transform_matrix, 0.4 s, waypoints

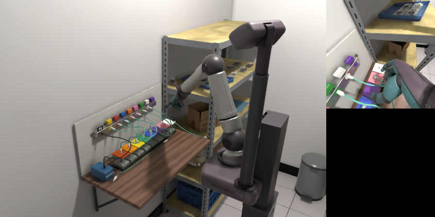R 588 -260 1108, 64 22 -73, 5 -97 -25, 47, tips 16 5 123, 15 89 124, 7 43 74, -10 40 66, -21 39 59. Base. Camera -328 1153 1854, 51 -76 -41, -83 -56 0
matrix: 0.764 0.049 0.643 0.588 -0.124 -0.967 0.221 -0.260 0.633 -0.249 -0.733 1.108; gripper: 0.047; thumb: 0.016 0.005 0.123; index: 0.015 0.089 0.124; middle: 0.007 0.043 0.074; ring: -0.010 0.040 0.066; little: -0.021 0.039 0.059
base: 0.000 0.000 0.000

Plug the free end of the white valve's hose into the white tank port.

matrix: 0.669 0.380 0.639 0.517 0.415 -0.904 0.103 -0.263 0.616 0.197 -0.763 1.110; thumb: 0.016 0.004 0.123
